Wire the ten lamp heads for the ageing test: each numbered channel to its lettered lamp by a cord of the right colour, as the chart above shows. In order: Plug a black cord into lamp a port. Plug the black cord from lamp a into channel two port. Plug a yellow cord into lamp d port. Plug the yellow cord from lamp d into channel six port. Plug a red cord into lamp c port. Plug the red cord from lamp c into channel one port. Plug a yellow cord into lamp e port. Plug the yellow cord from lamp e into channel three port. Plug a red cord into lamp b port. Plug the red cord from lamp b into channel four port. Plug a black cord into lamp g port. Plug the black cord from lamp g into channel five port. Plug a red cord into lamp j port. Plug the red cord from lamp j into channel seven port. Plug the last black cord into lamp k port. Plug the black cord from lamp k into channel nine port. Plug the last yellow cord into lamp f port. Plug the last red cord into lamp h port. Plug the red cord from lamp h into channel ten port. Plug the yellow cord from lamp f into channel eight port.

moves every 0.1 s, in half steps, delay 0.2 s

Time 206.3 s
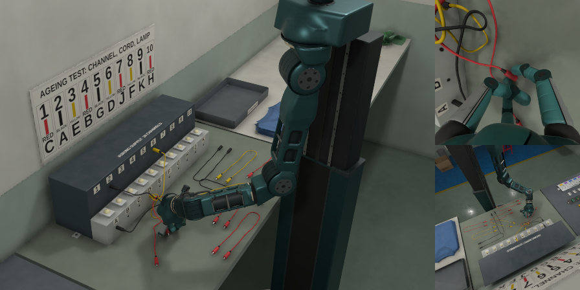C532 R465802601475592530557539428026t500530606i515509652m486508652e551736582

Ri487493491m513494491
Ri488494492m513494492
Ri488494493m513494493
Ri488494493m513494493
Ri488494493m513494493
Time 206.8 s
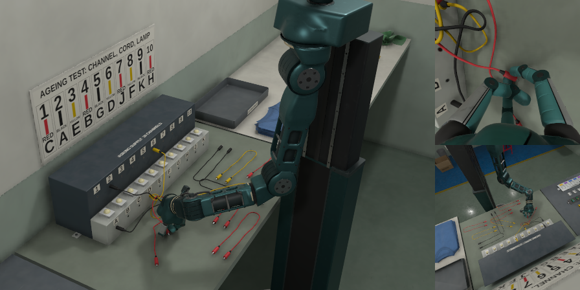C532 R465803601475592530557539428021t500530606i511507650m489507651e551736582

Rt500499498i488494493m513494493
Ri488494493m513494493
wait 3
R505490496
R513480492500502500500
R522472484500504500500
R527474480500504500500
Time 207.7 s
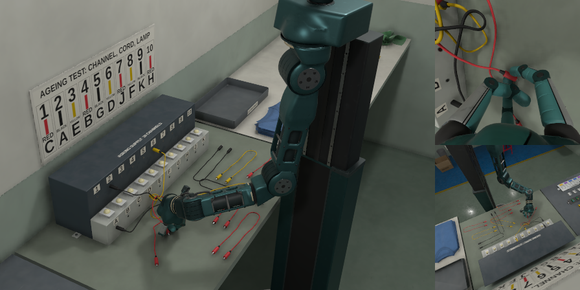C532 R465802600475592530557539428021t500529604i511507650m488507651e551736582

R528482479501504498500
R524490481
R522496481498502499500
R522500481
R522502481498500499500
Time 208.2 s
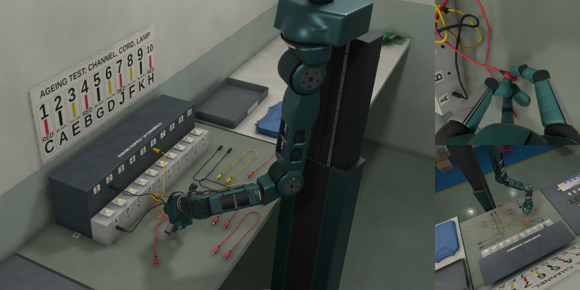C532 R471797596476592531555539426020t500529604i511507650m488507651e556736583

R520500483
R520500483498500499500
R522500481
R522500481498500499500
R522500481
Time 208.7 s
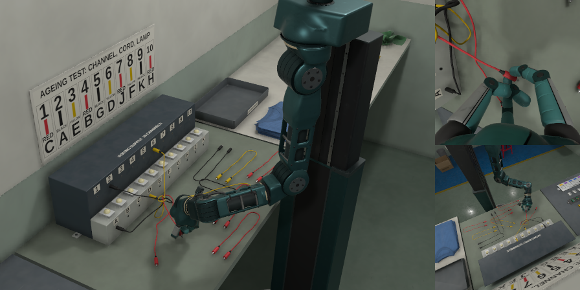C532 R476797591477592530555538426021t500529604i511507650m488507651e560736584

R522502481498500499500
R522500481498500499500
R522500481
R522500481498500499500
R520502483
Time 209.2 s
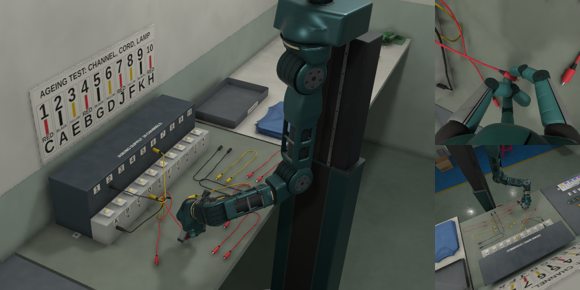C532 R482797587477593529555537425020t500529604i511507650m488507651e563736585

R516500485498500499500
R509500492
hold
hold
R501500498
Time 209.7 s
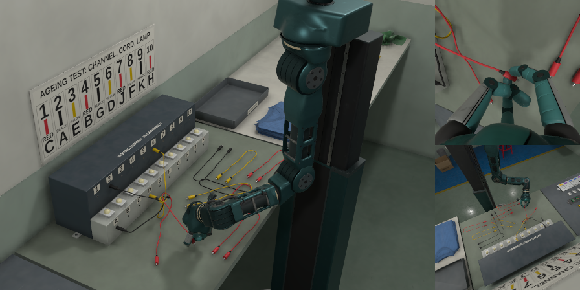C532 R486797583478593529556536425021t500529604i511507650m488507651e564736587

hold
hold
R500500500
hold
hold
hold
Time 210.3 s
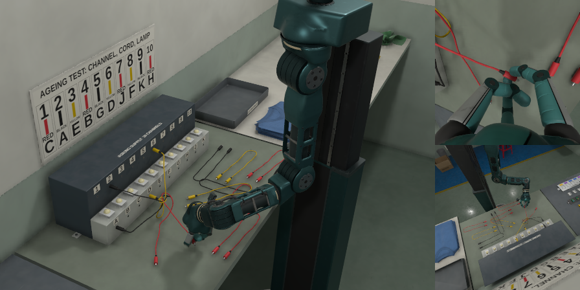C532 R486797583478593528556536425021t500529604i511507650m488507651e564736587

hold
hold
hold
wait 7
R493500500498510499500
R483500500498524499500
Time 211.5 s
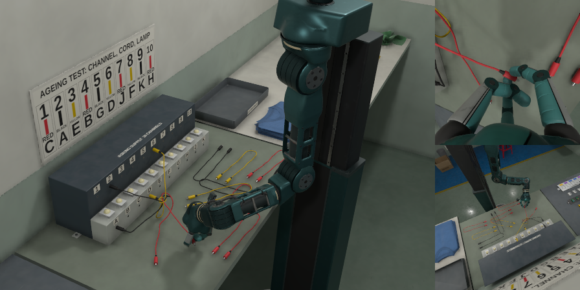C532 R486797583478593528556536425021t500529604i511507650m488507651e564736587

R473500500498536499500
R467502500500542497500
R464502501498546499500
R464500501498548499500
R464502501498548499500
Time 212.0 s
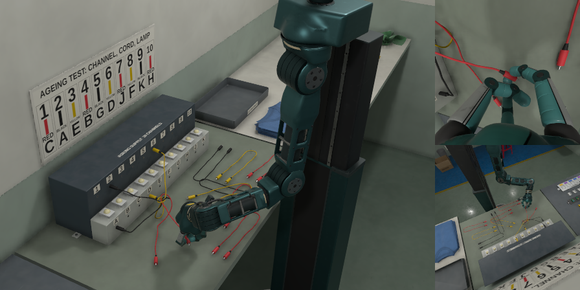C532 R481797583487594532535534413020t500529604i511507650m488507651e550736579

R462504501498548499500
R459506501498548499500
R458506503500544500500
R463508502500536500500
R473512502500526500500
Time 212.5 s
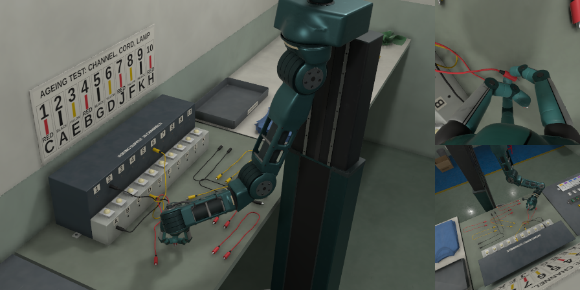C532 R472798584501594533495533406021t500529604i511507650m488507651e526729571

R486518502500516500500
R496520502
R500514500
hold
hold
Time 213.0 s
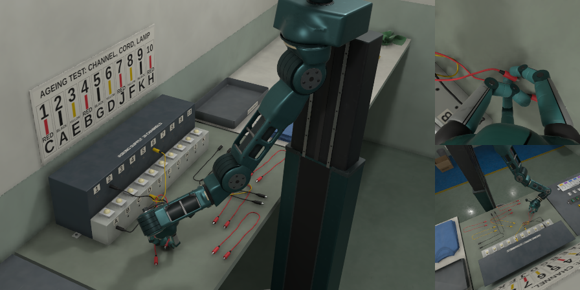C532 R467802584507594532479533408020t500529604i511507650m488507651e515722568

R501500498
Ri506503500m495503500
Ri508505499m492505499
Rt500500501
Ri506504500m494504500
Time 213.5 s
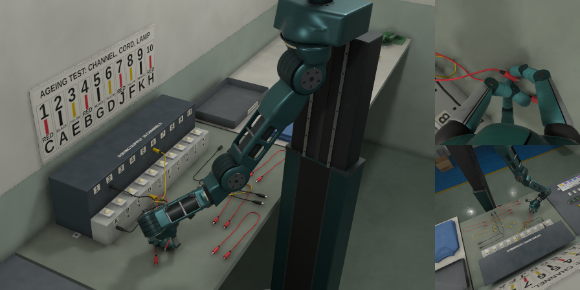C532 R467803584507594532480533408023t500529604i513508650m487508651e514722568

Rt500501502i500500502m500500502
Ri497499502m503498503
Ri492496501m508495501
Ri492495501m508495501
Ri496497501m508495500
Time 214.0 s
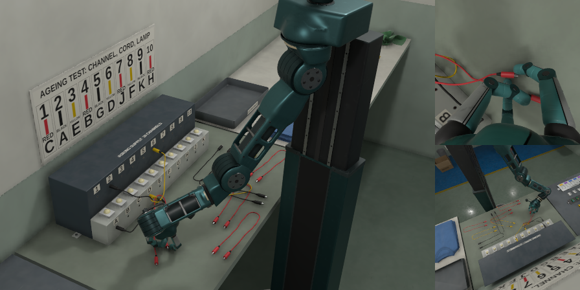C532 R467802584506594532480533408031t500530606i518510651m482510652e514722568

Ri501500500m504498500
Ri503502499m501500499
Ri505503498m497502498
Ri505503498m492505499
R502502501i505503499m492505499
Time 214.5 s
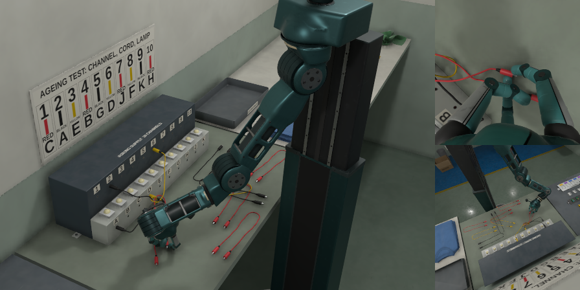C532 R467802584506594532480533408024t500530607i515509651m488507652e514722568

R500498500i503502501m491505499
R500480497498500499500i500500503m492505501
R499458494i498499503m497502502
R498446489i496498501m504498502
R499446484m506496501
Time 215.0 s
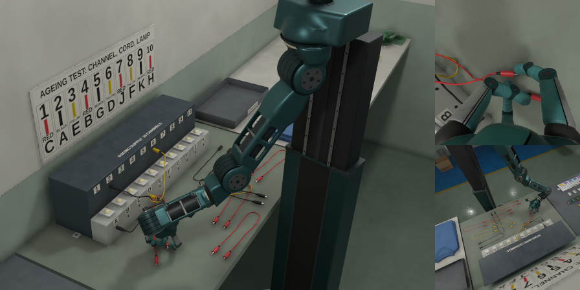C532 R467800584507595532480532408036t500530606i519511652m478513651e515723568

R500462487m506497500
R498482493
R498496499m502499500
hold
hold
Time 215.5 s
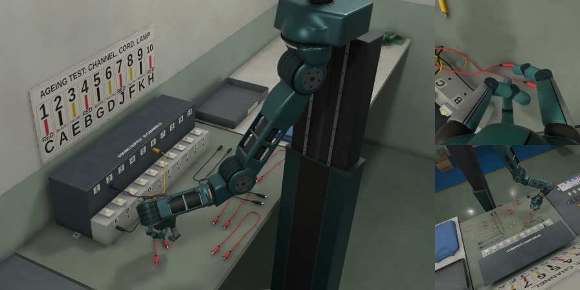C532 R467791581507595532480532408029t500530607i516509652m484509652e519725569

R503498500496502509500
R506498502490504520500
R510496503487508528500
R513492502484510531500
R519488502477518538500
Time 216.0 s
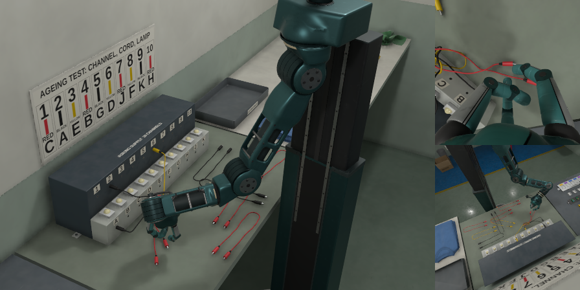C532 R467790581497596526474525407028t500530607i516509652m484509652e526729572

R523486502470526543500
R527480500465534546500
R531476498462542547500
R532474497460546543500
R532474497457550537500
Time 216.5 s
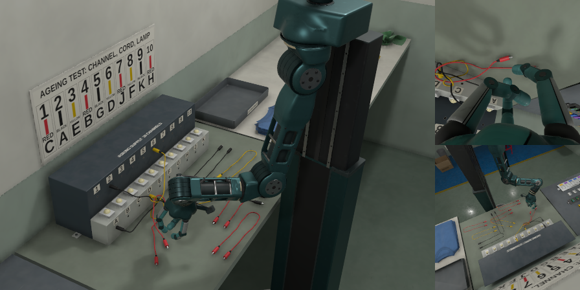C532 R472786581468594508452491413028t500530606i516509652m484509652e542735579

R532474494456552532500
R530472493457554527500
R529470492456556522500
R529472492454558518500
R523476492453560512500
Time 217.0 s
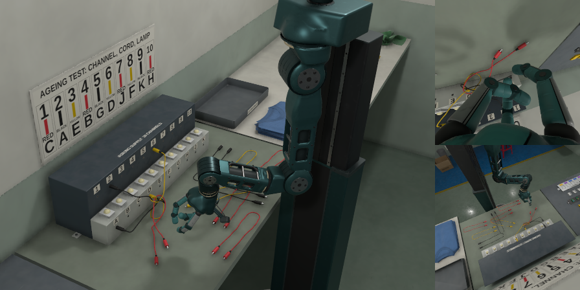C532 R479779579441581497429447453028t500530606i516509652m484509652e563736584

R515482496455560506500
R504488501456562502500
R498496503457562497500
R490502507459562491500
R483508512460560487500
